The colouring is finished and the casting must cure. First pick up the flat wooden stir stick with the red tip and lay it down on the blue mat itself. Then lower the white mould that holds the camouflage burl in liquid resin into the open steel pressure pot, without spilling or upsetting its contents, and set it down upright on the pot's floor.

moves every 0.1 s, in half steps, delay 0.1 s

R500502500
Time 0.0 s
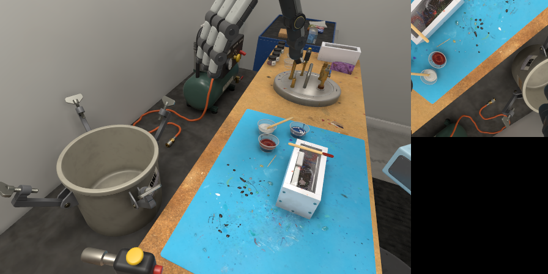C540 R525541357500600500406500466152t500408676i530590678m500590678r470590678e636441349

Ri500503499r500503499
Ri500513494r500513494
Ri500520490r500520490
Ri500528482r500528482
Ri500522485r500522485
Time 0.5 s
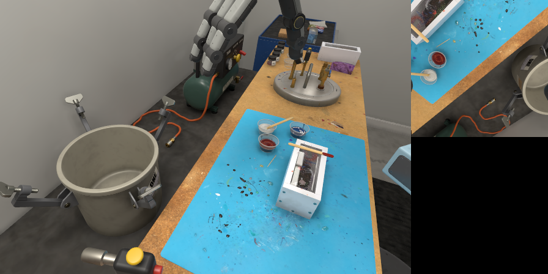C540 R524541357500600500406500466152t500408676i530605671m500590678r470605671e636441349

Ri500515489r500515489
Ri500507494r500507494
hold
hold
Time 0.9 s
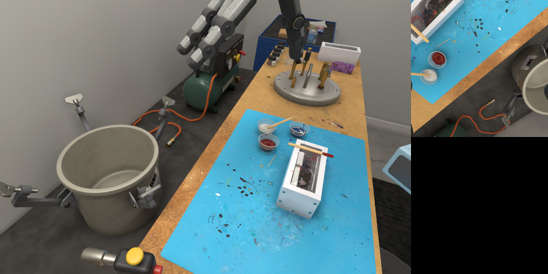C540 R524541357500600500406500466152t500407676i530623659m500590678r470623659e636441349

R507502501500502500500t500504500m500497500
R513506503500508500500t500507500m500493500
R526510505500516500500t500510500m500490500
R535514507500524500500t500511500m500490500
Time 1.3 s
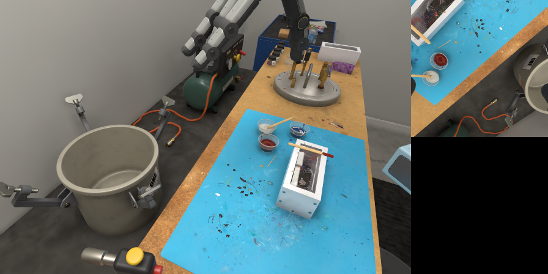C540 R526542357500600500405500470149t500413676i530620661m500585679r470620661e637440349

R547518509500534500500t500510499m500490499
R551522510500544500500t500508499m500490499
R551526510500550500500t500506499m500489499
R547528509500552500500t500506500m500489500
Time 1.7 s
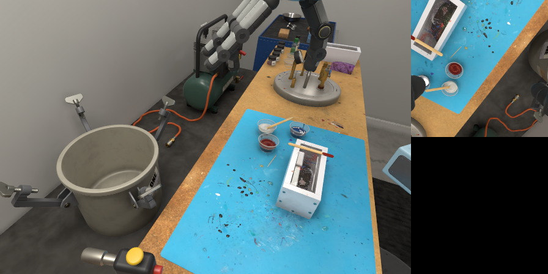C540 R536545359500600500400500496124t500424676i530620661m500571678r470620661e644438347

R542528508501552498500t500507500m500489500
R539528508501552498500t500508500m500489500
R536528506500550500500t500508500m500489500
R535530504500550500500t500509500m500489500
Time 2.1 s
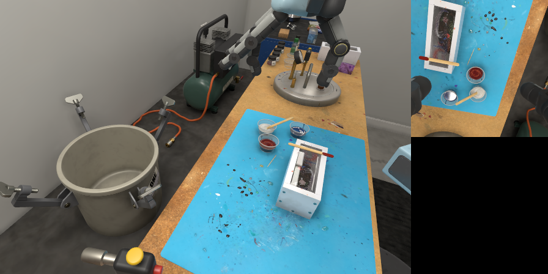C540 R544551360500600500406500533103t500431676i530620661m500558678r470620661e649437345

R533530506500550500500t500509500m500488498
R531532506500552500500t500509500m500488493
R528532507500552500500t500509500m500488488
R529532505500552500500t500509500m500489485
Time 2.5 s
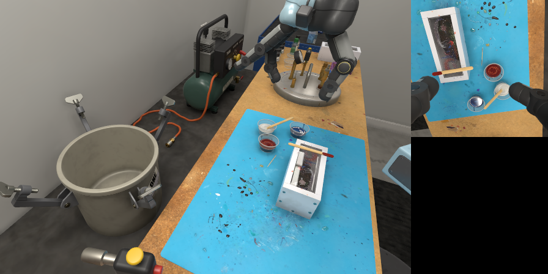C540 R551557362500600500424500565079t500440676i530620661m500543673r470620661e653436344

R526534505500550500500t500509500m500490489
R526534505500550500500t500509496m500490494
R526536505500550500500t500510491m500490498
R526536505500552500500t500511486m500494499
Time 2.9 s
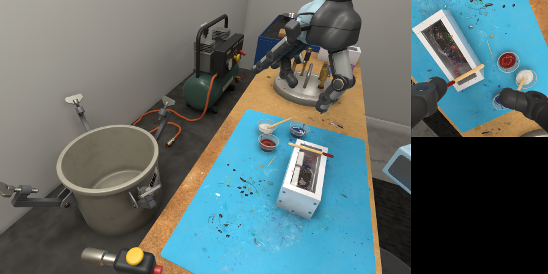C540 R556564363500600500453500588055t500451674i530620661m500530660r470620661e654436344

R525538504500552500500t500511485m500495500
R525540504500552500500t500511489m500496500
R525542504500550500500t500509494m500496500
R525546504500550500500t500507499
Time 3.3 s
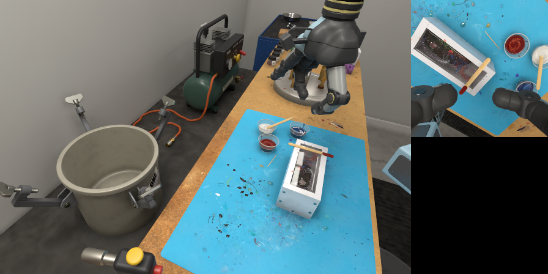C540 R561571364500600500489500599034t500466658i530620661m500523660r470620661e654436344

R525548504500550500500t500506501
R525552504500552500500t500505501
R525552504500546500500t500501500
R522548505502538501500t500503499i500503497m500495498r500503497
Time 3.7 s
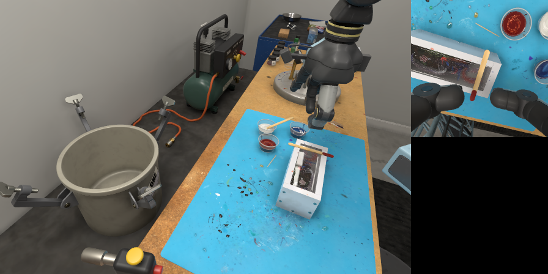C540 R566581364500600499525501597026t500472658i530620661m500522660r470620661e652436345

R516540505503528500500t500501500i500504496m500500501r500504496
R513530503501518498500m500499500
R507518501500510500500t500503499i500503497m500497499r500503497
Rt500503500m500502500
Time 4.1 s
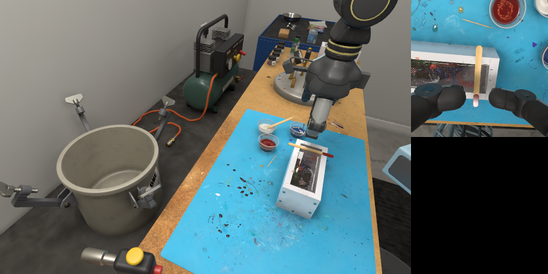C540 R570588365501600500542500591023t500473658i530620661m500520660r470620661e649437346

Ri500503497r500503497
Ri500503497m500503501r500503497
Ri500503497r500503497
Ri500503497r500503497
R500502500i500504496r500504496
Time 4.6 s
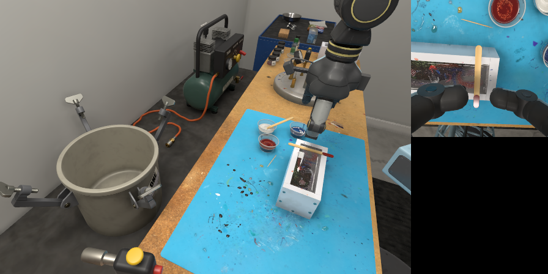C540 R570589365500600500543500590022t500476658i530616664m500521660r470616664e648437346

hold
R500504500i500506495r500506495
hold
hold
R500504500i500505496r500505496
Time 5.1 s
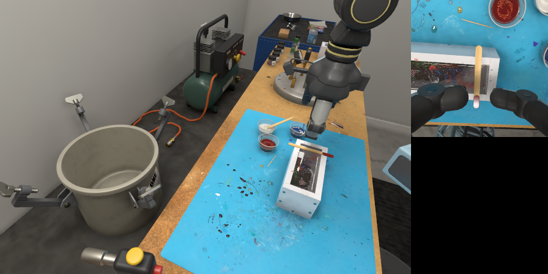C540 R570589365500600500543500590022t500476658i530617663m500521660r470617663e648437346

R496516502i500505496r500505496
R491532505i500505496r500505496
R484552508i500504496r500505496
R483564509i500503497
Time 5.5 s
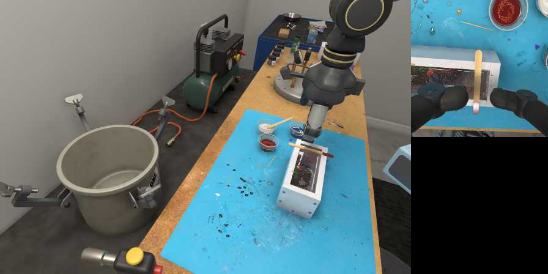C540 R568593366500600500543500590022t500476658i530622659m500521660r470622659e645438347

R488560506
R495544503
R500522500r500502498e484506498
hold
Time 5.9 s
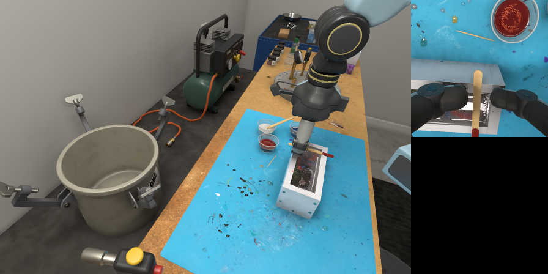C540 R566604367500600500543500590022t500476658i530624657m500521660r470623659e634442351

hold
hold
R502504501r500503497
R500506500
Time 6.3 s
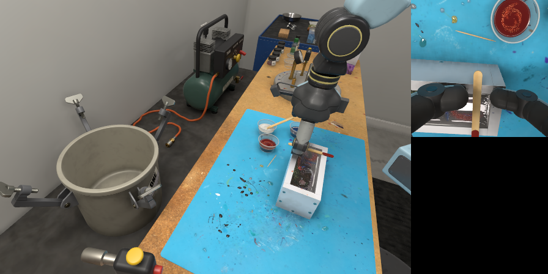C540 R566604367500600500543500590022t500476658i530624657m500521660r470623659e633442350

R500510500
R500512500
R500512500
R500502500
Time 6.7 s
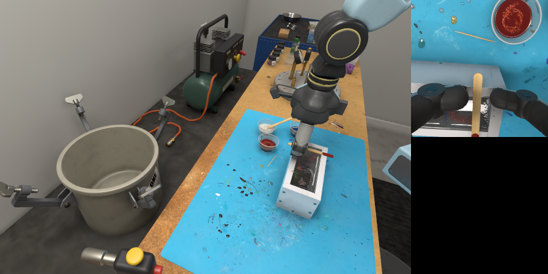C540 R566605367500600500543500590021t500476657i530624657m500521660r470622659e632442351

hold
Rt500500501
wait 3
Rt500501500m500499500r500502498
Rt500505500m500495500
hold
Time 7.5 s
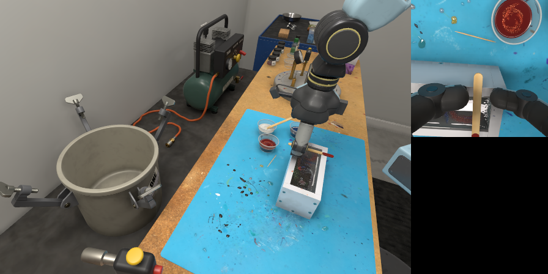C540 R566605367500600500543500590021t500477658i530624657m500521660r470622659e632442351

Rm500495500
Rt500503500m500495500
Rt500503500m500495500
R502504501t500503500m500495500
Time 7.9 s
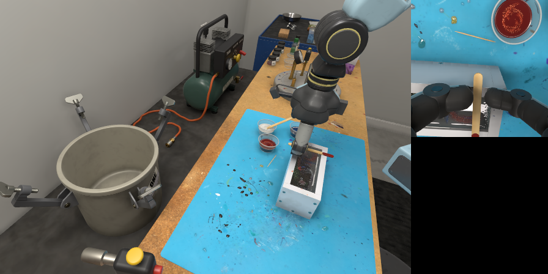C540 R566605367500600500543500590010t500481658i530624657m500515660r470621660e632442351

Rt500504500m500495500
Rt500504500m500495500
Rm500496500
Rt500500499m500498499
Rt500501498i500495504m500496497r500500499
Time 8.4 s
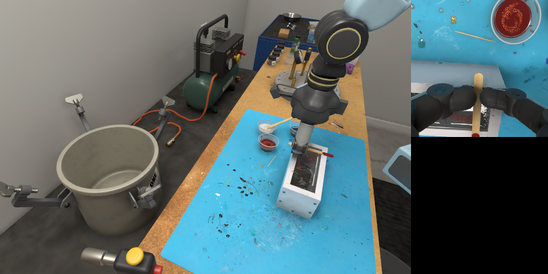C540 R566605367500600500543500590002t500485658i530624657m500510660r470621660e632442351

Rt500502498i500493506m500495496r500495504
Rt500503498i500493506m500494497r500492506
Ri500492506r500493505
Ri500492506r500496503
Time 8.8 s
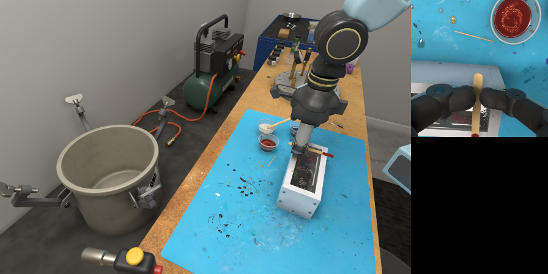C540 R566605367500600500543500590002t500484657i530618663m500510659r470612668e632442351

Ri500492506r500499500
R500502500i500492505r500501499
R500494500i500492505
R500484497i500492505r500503498
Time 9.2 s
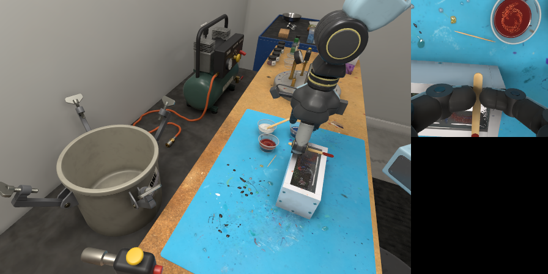C540 R566605367500600500543500590002t500484657i530608670m500510660r470604673e632442351

R498472496500498500500i500492505
R496466492
R486462482501496498500
R475462465503492500500
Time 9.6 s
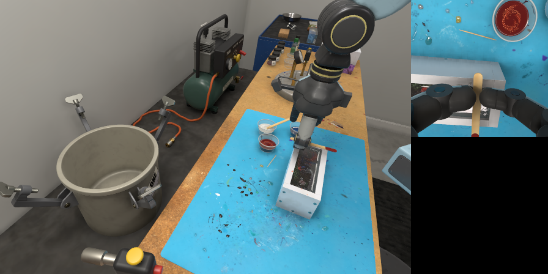C540 R566599366500600500542500591002t500484657i530600675m500510660r470605672e636441349

R458474444504488498500
R447488425505484497500
R436500414508480496500
R432502405510476497500
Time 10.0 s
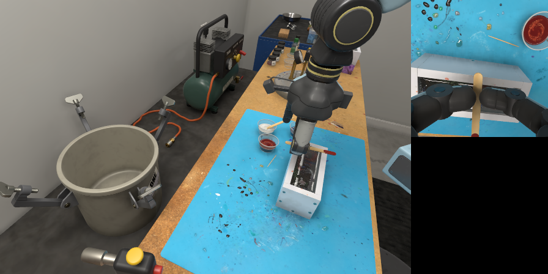C540 R557594353502600504533496594002t500484657i530599675m500510660r470605672e636440345

R432502403508474499500
R432502403508472499500
R432504403508472499500
R432504405508474499500
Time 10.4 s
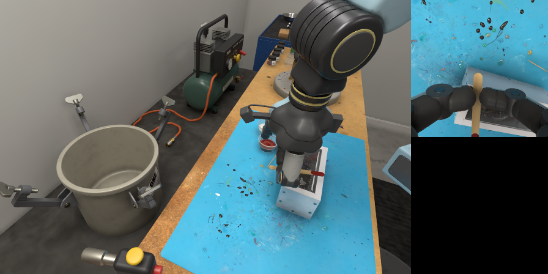C540 R542594334502599511515489598002t500484657i530599675m500510660r470605672e625444339

R441512417507478501500
R452526432507482501500
R466548450506484502500
R476566466504486501500
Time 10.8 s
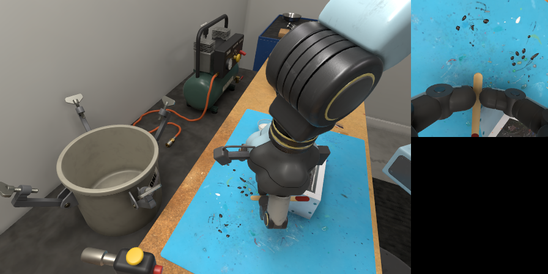C540 R531597317501599517500483599002t500484657i530599675m500510660r470605672e613450331

R488584483502490501500
R497594495502494501500
R502586501500496503500
R502566501
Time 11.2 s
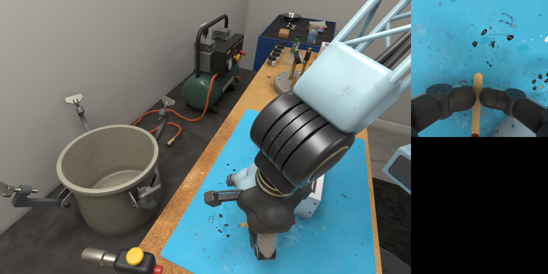C540 R528614314500598519493481598002t500484657i530599675m500510660r470605672e602458326

R502542501
R502528501
R500514500
R500506500
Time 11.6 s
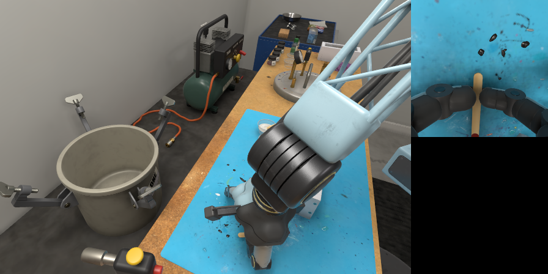C540 R528622314499598519493481598002t500484657i530599675m500510660r470605672e596463324

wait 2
Rt500502499m500497498r500502499
Rt500501500m500499500r500501500
Rt500499500m500501500
hold
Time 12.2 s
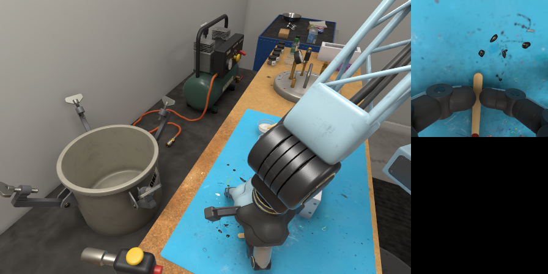C540 R528623314499598519493481598002t500484657i530599675m500510660r470606672e596463324

Rt500498500m500502500
Rt500496500i500511494m500506500r500508494
Rt500496500i500518488m500507500r500507495
hold
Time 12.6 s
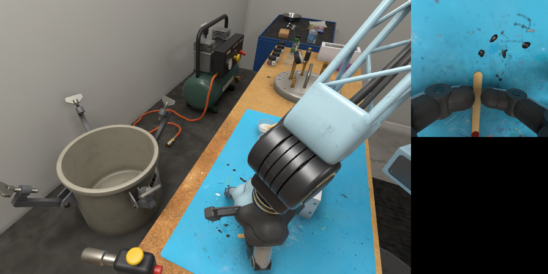C540 R528623314499598519493481598006t500482657i530601674m500512660r470605672e596463324

Rr500506496
Rt500498500i500508494m500501500
R502496501t500498501r500506496
R502480501t500499501i500505496r500507494
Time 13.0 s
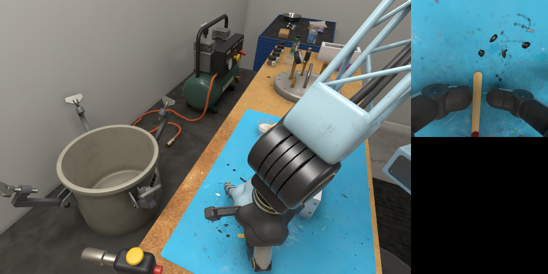C540 R528623314499598519493481598014t500480657i530612667m500518660r470610669e596463324

R502456501500498500500t500500501i500504496r500507495
R501430498500496500500t500502500i500504496r500510492
R504412501498488499500i500506495r500510492
R508404506496474499500i500505496r500508493
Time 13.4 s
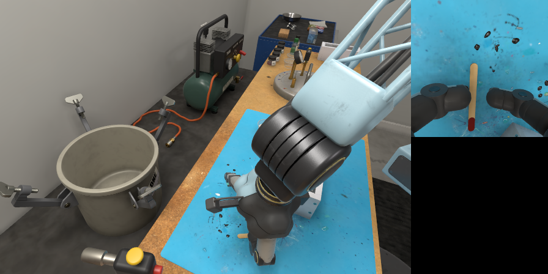C540 R529614314498598519492481598015t500479658i530619662m500518660r470615665e601458326

R515410517494464498500i500503497r500505495
R529428528492462497500
R540450537492462497500i500501499r500505496
R549472544492462497500
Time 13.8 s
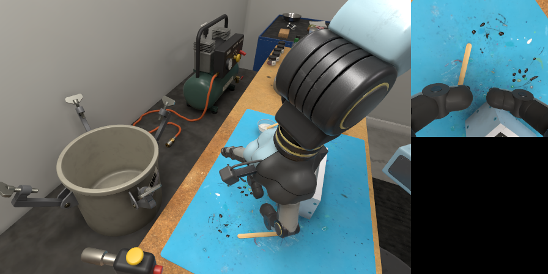C540 R531596317495599514470485594014t500480658i530623658m500518660r470620661e616449334

R553486549494462495500
R554496551494462495500
R554500551494460495500r500502498
R554502551494460495500
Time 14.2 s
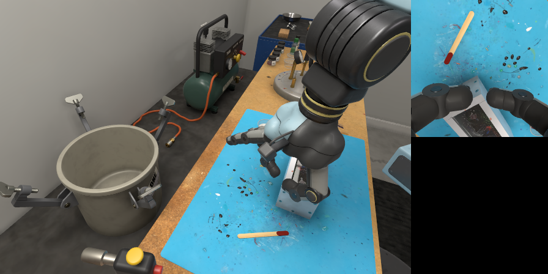C540 R542591326494599508445490583014t500480658i530624657m500518660r470624658e628443341

R556502552495460493500
R557504553495462491500
R561502556496462492500r500503497
R564502561495464493500
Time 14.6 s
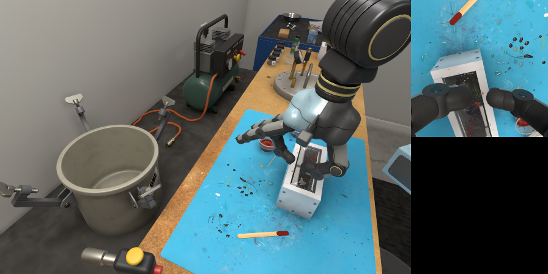C540 R553591337496600503423495564014t500480658i530624657m500518660r470623659e637440346

R559500554497470495500
R546502542498480496500
R527502524500490497500
R511504511
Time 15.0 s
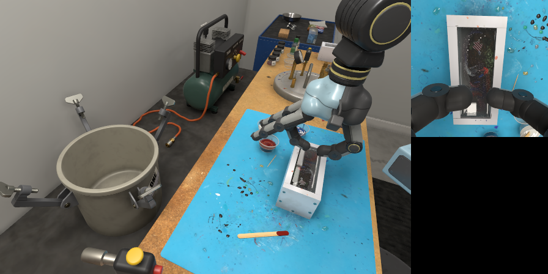C540 R565591348499600500411499546014t500480658i530624657m500518660r470623659e645438348

hold
R500502500
hold
Rt500498502i500499501m500502502r500502498
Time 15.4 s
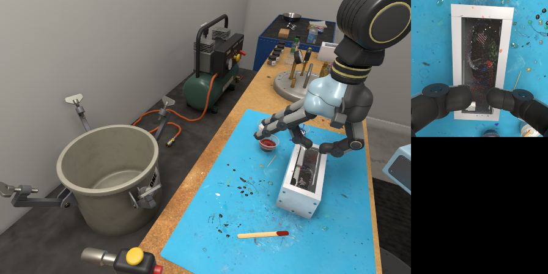C540 R567592349500600500411500545014t500480658i530624657m500518660r470622659e646438348

Rt500485513i500492507m500515512r500495504
Rt500461521i500480514m500542520r500483512
Rt500442518i500471518m500556517r500474516
Rt500445508i500474515m500552507r500478512
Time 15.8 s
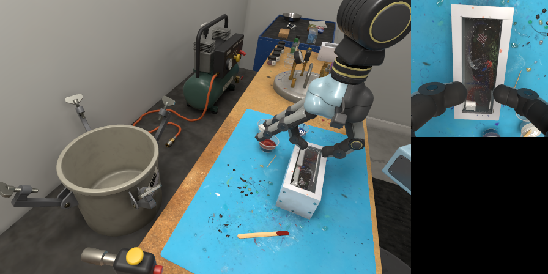C540 R567591349500600500411500545042t500468670i530617663m500533672r470614666e646438348

Rt500460498r500488504
Rt500479496m500515498
Rt500489497i500497501m500509498r500502498
Rr500501498
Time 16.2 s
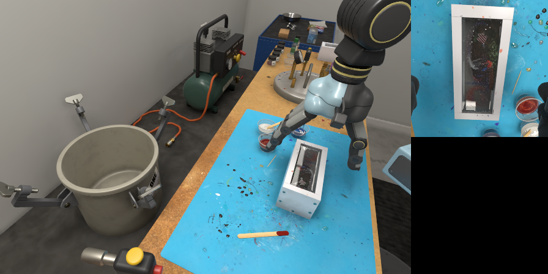C540 R567591349500600500411500545148t500412677i530592678m500584680r470589680e646438348

R500508500t500501499i500496500m500499499r500497500
R500518500t500506499i500493500m500493499r500492500
R500534500t500509500i500491500m500490500r500491500
R498554499t500510499i500490499m500490499r500490499
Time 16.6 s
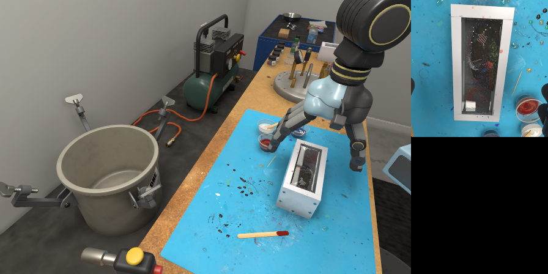C540 R567593349500600500411500545150t500411677i530587679m500585679r470587678e644438349

R498564499t500510500i500490500m500490500r500490500
R498564499t500508500i500490500m500490500r500490500
R501554498t500507500i500490500m500489500r500489500
R501542498t500506500i500489500m500489500r500489500
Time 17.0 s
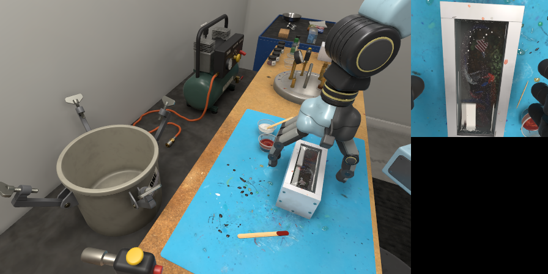C540 R566604349500600500411500545126t500423676i530574678m500572678r470574678e634442353

R502526501t500507499i500489500m500489500r500488500
R500512500t500507499i500489500m500489500r500489500
Rt500508499i500488500m500489500r500488500
Rt500509500i500488500m500489500r500488500
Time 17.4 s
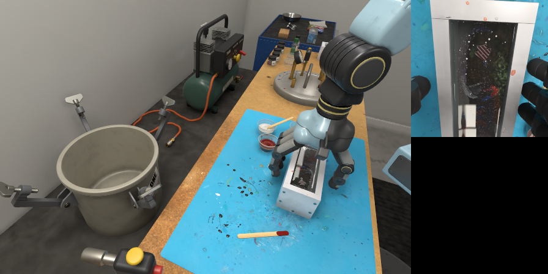C540 R567610349500600500411500545105t500430676i530561678m500559678r470560678e629444354

R500502500t500509500i500488500m500488500r500488500
Rt500510500i500489500m500495500r500490500
Rt500511500i500495500m500495500r500495500
Rt500511500i500501500m500501500r500501500
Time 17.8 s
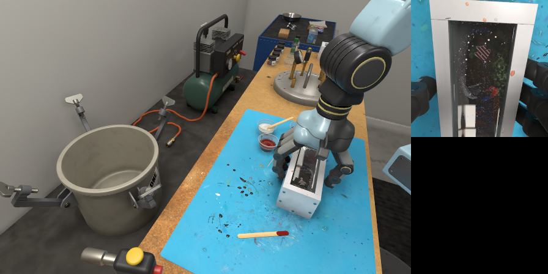C540 R566610349500600500411500545085t500439676i530548678m500548678r470548678e629444354

Rt500510500
Rt500502500i500498500m500498500r500498500
Rt500509499i500491499m500491499r500491499
Rt500518497i500486498m500486498r500486498
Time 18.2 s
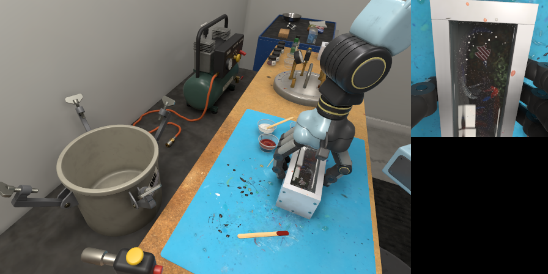C540 R566610349500600500411500545078t500448676i530549678m500549678r470549678e629444354

Rt500523496i500485498m500485498r500485498
Rt500524496i500484498m500484498r500484498
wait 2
R503492500
R503480500
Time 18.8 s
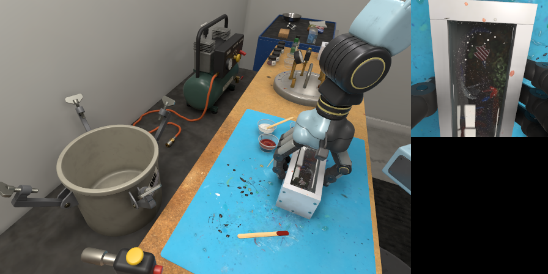C540 R566610349500600500411500545074t500449676i530546678m500546678r470546678e629444354

R500462500
R500444500
R500420500
R497408500
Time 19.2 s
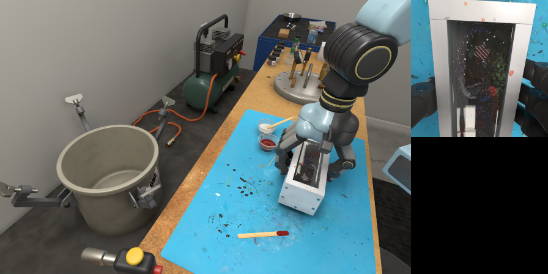C540 R566604349500600500411500545074t500448676i530546678m500546678r470546678e634442352

R490406500
R480412502
R468422505
R459434506
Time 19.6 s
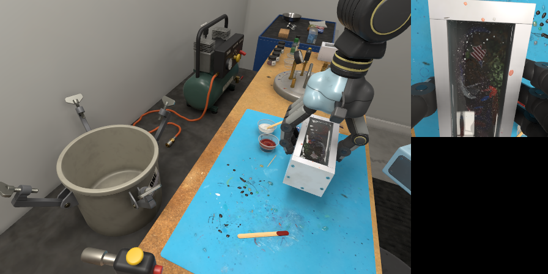C540 R564586349500600500411500545074t500448676i530546678m500546678r470546678e648437347

R449448510
R439458510
R424468512
R412478512
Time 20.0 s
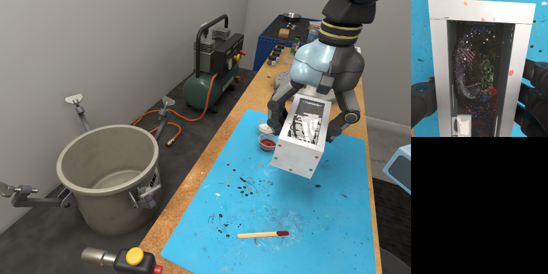C540 R554575351500600500411500545074t500448676i530546678m500546678r470546678e647437348

R398488516
R392494517
R388496516
R388496516
